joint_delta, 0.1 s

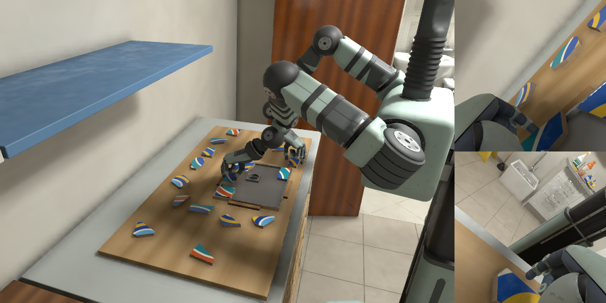R joints 127 -4 1 100 -14 -63 -161, 387 -174 34, 0 0 -100, -100 8 0, 30, tips 13 10 104, 13 69 105, 5 37 62, -8 34 56. L joints 117 -8 46 103 71 20 41, 527 66 48, 18 9 -98, -90 -38 -20, 13, tips 14 -22 104, 14 -57 105, 5 -38 53, -9 -36 47. Torso joints 720. Base. Camera 67 920 639, 43 -78 -46, -88 -48 0

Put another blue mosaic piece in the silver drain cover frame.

R493499500496501502500487t500510500i500490500m500500500r499500500 L498482486500501508521487t501486496i501514496m500500500r500500500 T499 B500500500
